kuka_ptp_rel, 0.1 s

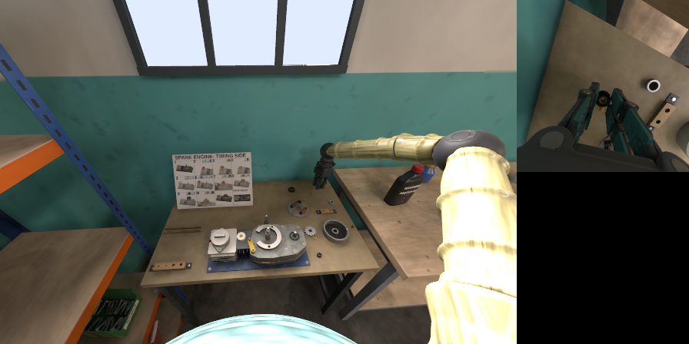R joints 106 42 43 75 -66 -59 -77, 873 -422 889, 1 1 -100, -99 -15 -1, 22. Torso joints 714. Camera 137 -8 1575, 79 -6 -61, -7 -100 0

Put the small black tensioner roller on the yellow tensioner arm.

PTP_REL {A1 2.33, A2 0.23, A3 -0.44, A4 2.30, A5 -0.47, A6 -0.95, A7 2.95}
GRIP(1.5)
